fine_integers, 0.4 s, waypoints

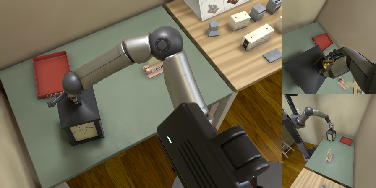R 503 -324 1059, -6 8 -100, 59 -80 -10, 41, tips 13 13 105, 18 66 105, 4 66 105, -10 66 102. Base. Camera 158 178 2002, 10 -50 -86, -98 -18 -1
50343,-32376,105882,-28971,-9481,459,4062,1255,1258,10454,1762,6583,10496,354,6578,10492,-1042,6594,10229,0,0,0

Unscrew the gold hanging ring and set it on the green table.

50335,-32445,105872,-29795,6521,-288,4072,1237,1255,10454,1759,6589,10493,357,6584,10488,-1040,6613,10232,-9,-1,-3
